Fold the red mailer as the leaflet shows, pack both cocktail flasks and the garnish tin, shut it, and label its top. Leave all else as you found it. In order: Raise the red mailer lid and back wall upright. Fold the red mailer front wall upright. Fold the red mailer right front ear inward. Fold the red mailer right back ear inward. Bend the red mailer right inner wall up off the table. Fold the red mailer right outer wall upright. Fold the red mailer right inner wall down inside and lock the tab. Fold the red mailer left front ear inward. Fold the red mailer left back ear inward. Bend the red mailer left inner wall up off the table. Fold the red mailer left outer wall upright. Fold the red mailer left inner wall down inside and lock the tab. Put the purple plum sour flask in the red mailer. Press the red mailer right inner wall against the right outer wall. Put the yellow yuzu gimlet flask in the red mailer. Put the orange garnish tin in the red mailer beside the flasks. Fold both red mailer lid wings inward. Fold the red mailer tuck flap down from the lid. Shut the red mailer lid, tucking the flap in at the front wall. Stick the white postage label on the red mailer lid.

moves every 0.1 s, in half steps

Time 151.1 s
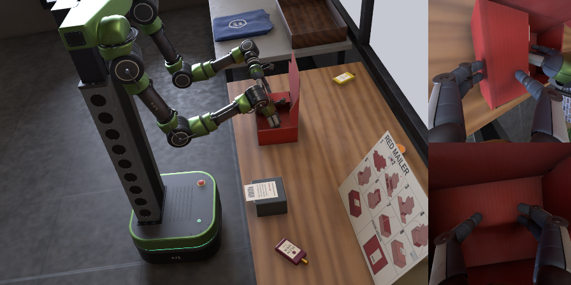C542 R529805602539592493495494400060t500461646i512538646m488538647e425770570 L519790637530582452483455412055t500536646i512465646m488464647e422772675

Lt500501499i500501500
hold
Rm500492499 Lm500499500
Lm500499500
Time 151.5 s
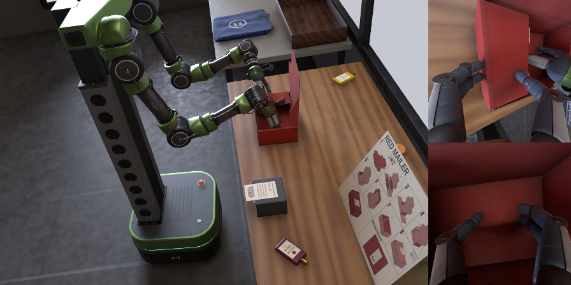C542 R529805602539592493495495400060t500461646i512538646m488538647e425771570 L519790637532585457485460410055t500537645i512465646m488464647e421772675

Lm500499500
Rt500493500 Lm500501500
Rm500495500 L500504500i500500501m500501500
Rt500493500 Lt500500501
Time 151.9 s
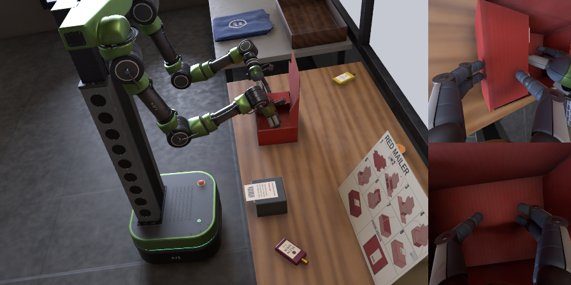C542 R529805602539592494495495400059t500461645i512538646m488535646e424771570 L519790637532584457485460410056t500537645i512464646m488464647e421772675

Rt500493501m500496501
Rm500497501
hold
Rm500498501
Lt500499500
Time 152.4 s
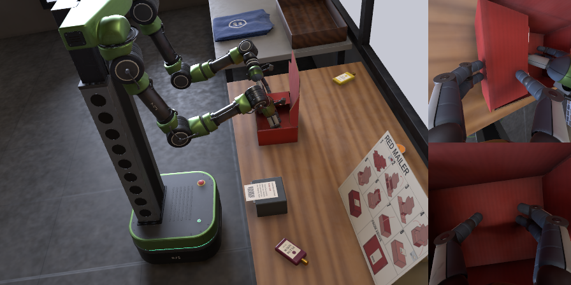C542 R529805602539592493495495400059t500461645i512538646m488535646e425771570 L519790637532584457485460410056t500537646i512464647m488464647e421772675

Rm500499501 L502508499509498499500t500495500i500506500m500505500
L504518500521492497500
Rm500500501 L503528498533486497500t500495500i500500499m500505500
Rm500500502 L503534498539484496500t500494499i500504499
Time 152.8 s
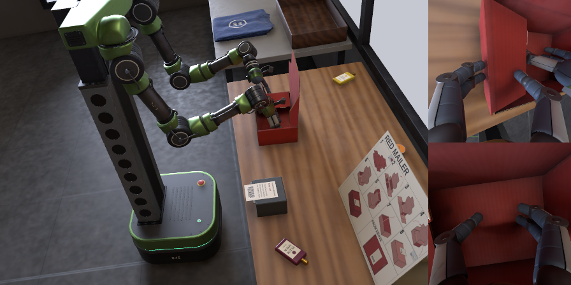C542 R529805602539592493495495400058t500462645i512538646m488536646e425771570 L519792637534587465487467406050t500534646i512467647m488468647e419772674

L504536500541484495500i500504499m500503500
Rm500501502 L506536499543484494500m500502499
Rm500502502 L505532501538484494500t500495499i500505499m500504499
L504528502531486493500t500495499
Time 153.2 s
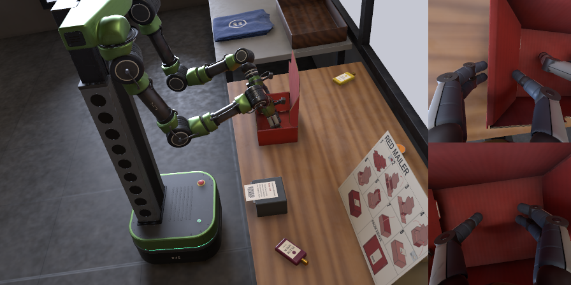C542 R529805602539592493495494400059t500461645i512538646m488535646e425770570 L520799638539592494497495400041t500530645i512472646m488471646e417773671

Rm500503501 L503520505520490495500i500504500m500503500
L501512506509496495500t500496500m500503500
Rm500504501 Li500503500
Lt500496500m500502500
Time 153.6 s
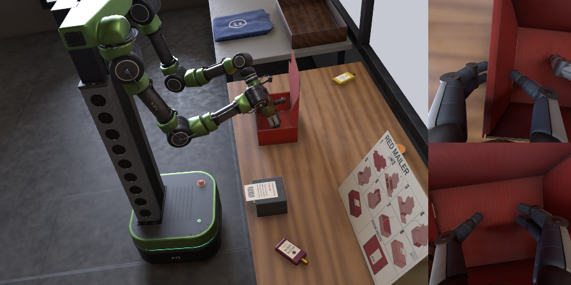C542 R529805602539592493495494400058t500462645i512538646m488536646e425770570 L520801639542591503501503400034t500526644i512475646m488475646e415773671

Rt500492502m500505502 Li500503500m500502500
R500500500500500500500 Lt500496500m500502500
Rm500505502 Li500502500m500502500
R503502501m500506501 L500500500t500496500i500502500m500502500
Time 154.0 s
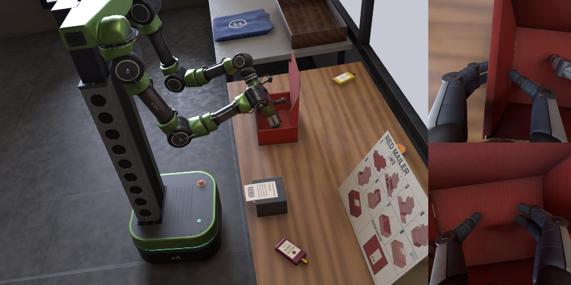C542 R529805602538592493495495400063t500458647i512538646m488537648e425771570 L520801639542591503501503400029t500524645i512478646m488477646e415773671

R500504500 Lt500495499i500503500m500503500
Rt500498499 Lt500494499i500504500m500504500
R495512499498500501500t500505498i500492499m500491498 L498498501t500493498i500505499m500505499
R494526497497500502500t500521495i500482497m500480495 L497496502497500499500t500493498i500506498m500506499
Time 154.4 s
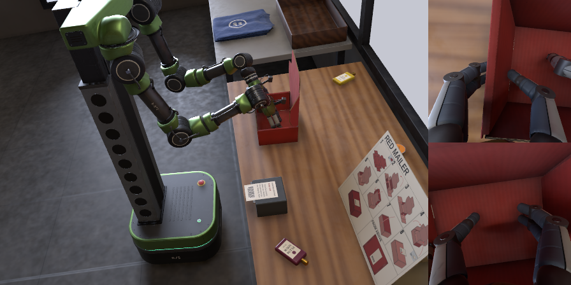C542 R529805603539592493495495400066t500456646i512537646m488540647e425771570 L520801639542591503501503400025t500521645i512479646m488479646e415773671

R491534496495500503500t500534491i500474494m500470493 L496496505496502498500t500492498i500507498m500506499
Ri500483496m500477495 L496498505494504497500t500492498i500508498m500507498
Rt500514497i500497500m500488499 L497498506492504498500t500492498i500508498m500507498
R492526502t500479506i500520505m500512505 L500498507487506498500t500491497i500510497m500509497
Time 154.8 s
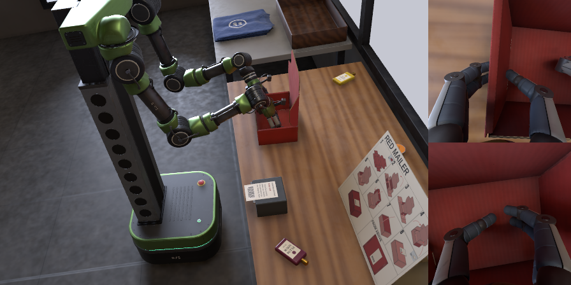C542 R529806601539592490495491401016t500487639i512516642m488524641e425770570 L520801639543590499500499400020t500519644i512481646m488481646e414773672

Rt500474507i500522505m500518506 L501498509486506499500t500490497i500510497m500509497
Rt500477505m500520507 L500498512486508499500t500489496i500510497m500509497
Rt500477504m500522505 L500496512487506501500t500487495
Rt500476504m500524505 L499496510488506500500t500485494
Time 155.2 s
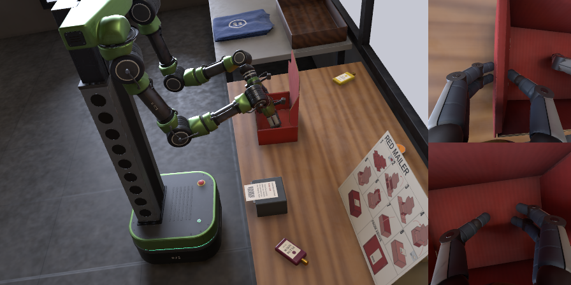C542 R529805602539592491495492400039t500475643i512536647m488527644e425770570 L520801640544589490496491400020t500521645i512484645m488484645e413773673

Rt500476503m500525504 L501494509491504501500t500483493
Rt500476502m500526503 L500494507493504500500t500482493i500508497m500507498
Rt500477501m500525502 L500494507491504501500t500481492i500509497
Rt500478501m500523502 L500498507488506500500t500480492m500508498
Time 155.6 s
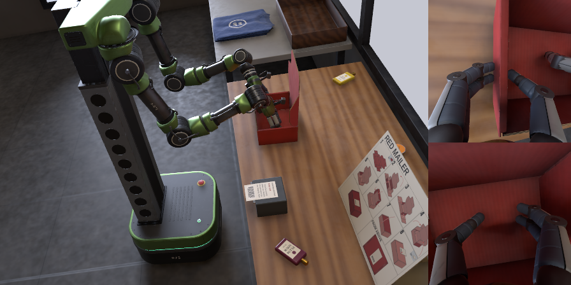C542 R529805602539592492494493400057t500463645i512537647m488537647e425770570 L520800641543589483493485401019t500521645i512485645m488485645e413774673

Rt500480501m500520501 L500498507484508500500i500510497m500509497
L499496510478510499500t500479491i500510496
R492528498m500512500 L499494510472514500500t500478490i500511496m500510496
R489516497t500489501m500502500 L500494507469516499500t500477490i500513495m500512496
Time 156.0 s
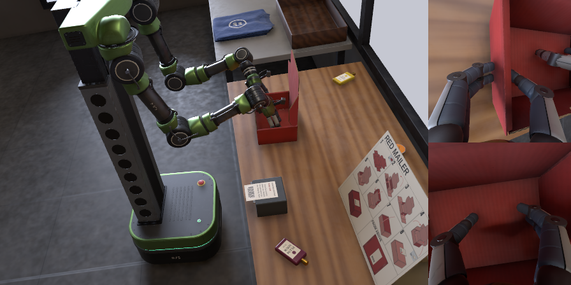C542 R529805602539592493495495400078t500452645i512537647m488555648e424771570 L519800642542586470487473405018t500520645i512484645m488484645e414773674

R487502498t500494501m500496500 L501492506474514499500i500514495m500513495
R486490499t500499501m500492500 L499490503484508500500t500476489i500515494m500515494
R487484501495498503500t500502500m500487499
Rt500505500m500487499 Lt500475488i500517494m500517494
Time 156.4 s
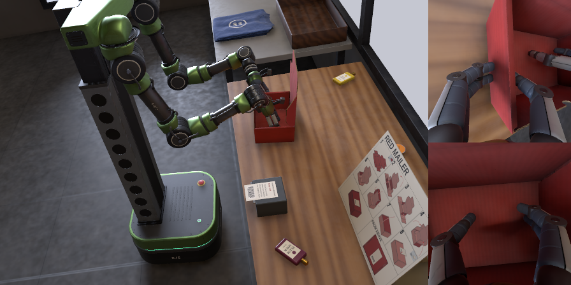C542 R527804602538592492495494400077t500449646i512537647m488548648e423771570 L520799642540582459482463409018t500519645i512484645m488483645e415773675

R495490499t500507500m500490499
R497496499t500510499m500492499 Lt500474487i500517493m500518494
Rt500508499
Rm500496500 Lt500473486i500519492m500519493
